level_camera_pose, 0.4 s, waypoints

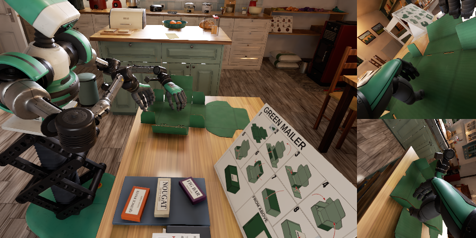R -141 502 917, 36 93 -4, 10 0 99, 26, tips 15 26 124, 21 68 125, 4 67 125, -12 68 122, -28 70 109. L 0 575 1044, 20 95 -25, -60 32 73, 37, tips 15 -22 124, 21 -74 125, 4 -74 125, -12 -75 122, -27 -77 109. Base. Camera 1400, 1 52 85, 100 -3 0
R465626479536593496510500599026t500500500i500500500m500500500r500500500l500500500 L500644511520595475440532573037t500500500i500500500m500500500r500500500l500500500 B500500500

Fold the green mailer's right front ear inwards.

R467629479533594497510500599019t500504500i500496500m500496500r500495500l500495500 L500647511519595474443532576045t500508501
